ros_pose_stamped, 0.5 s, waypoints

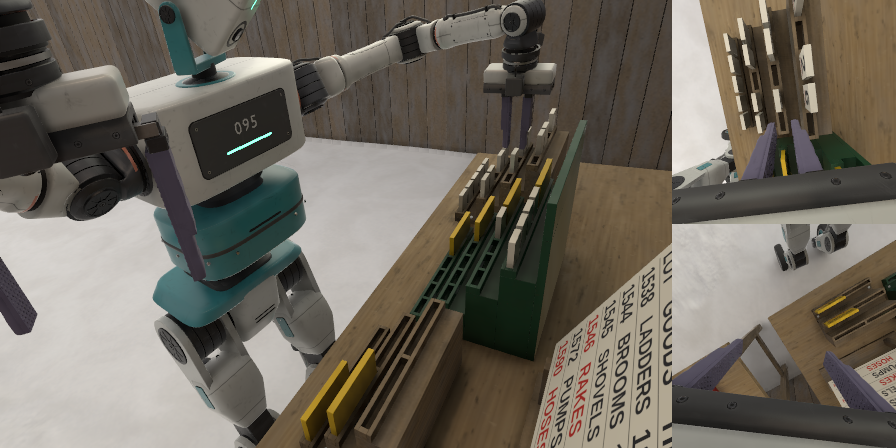R 390 -352 401, 0 0 -100, 52 86 1, 128. L 419 501 213, -1 10 -100, 99 14 0, 24. Base. Camera 740 -436 612, -59 62 -52, 77 63 -13
right_pose: {position: {x: 0.3901, y: -0.3519, z: 0.4011}, orientation: {x: 0.268, y: 0.963, z: 0.002, w: 0.001}}
right_gripper: {position: 0.1280}
left_pose: {position: {x: 0.4193, y: 0.5008, z: 0.2127}, orientation: {x: -0.655, y: -0.754, z: -0.032, w: 0.037}}
left_gripper: {position: 0.0239}
base: {forward: 0.0000, left: 0.0000, turn_left: 0.000}

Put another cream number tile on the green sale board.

right_pose: {position: {x: 0.3902, y: -0.3519, z: 0.4009}, orientation: {x: 0.268, y: 0.963, z: 0.002, w: 0.001}}
left_pose: {position: {x: 0.4075, y: 0.5414, z: 0.1633}, orientation: {x: -0.654, y: -0.754, z: -0.034, w: 0.039}}
